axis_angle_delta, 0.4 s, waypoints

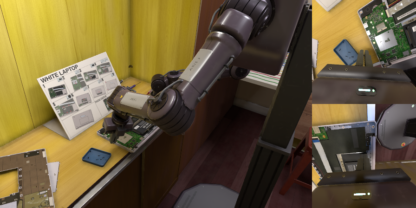R 414 33 788, 0 0 -100, -100 2 0, 0. L 468 296 818, 30 3 -95, -52 -83 -19, 3. Base. Camera -65 881 1501, 42 -73 -54, -85 -52 5

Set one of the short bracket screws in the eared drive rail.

right position: 0.0 0.0 -0.2; rotation: -0.72 0.63 0.29 0.2; gripper: 0.0
left position: -3.2 -5.5 0.3; rotation: -0.23 -0.80 0.55 26.7; gripper: 0.6
base: 0.0 0.0 0.0
